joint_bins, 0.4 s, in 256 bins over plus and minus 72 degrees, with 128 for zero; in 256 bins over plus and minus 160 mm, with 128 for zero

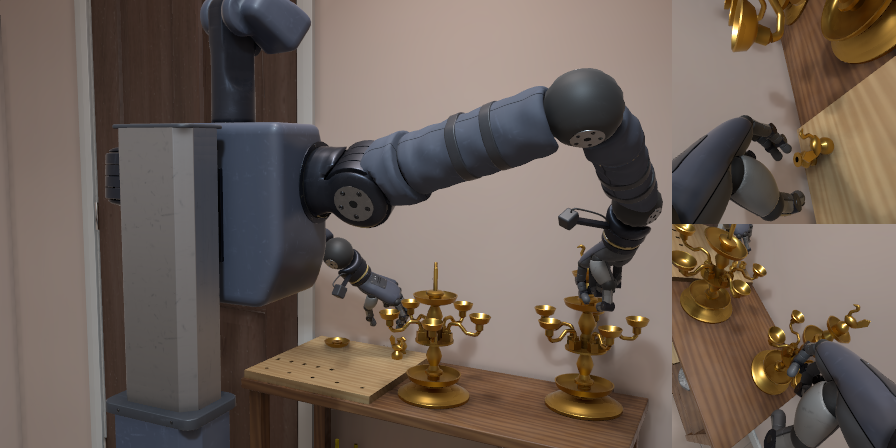R joints 31 113 -57 104 141 -37 -60, 380 -521 243, 0 0 -100, 87 50 0, 27, tips 16 18 107, 17 76 108, 6 43 74, -10 40 66, -22 39 60. L joints 86 13 -120 78 -135 23 -160, 633 -27 101, 48 14 -87, -27 96 0, 46, tips 15 -15 125, 24 -77 126, 6 -75 125, -10 -40 66, -21 -39 60. Torso joints 728. Base. Camera -876 -654 529, 89 45 -12, 45 -89 0

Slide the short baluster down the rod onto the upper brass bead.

128 128 128 128 128 128 128 72 128 128 128 128 128 128 128 128 128 128 128 128 128 128 128 128 113 117 104 149 115 117 98 128 126 128 128 131 128 128 130 128 128 128 128 128 128 128 128 128 128 128
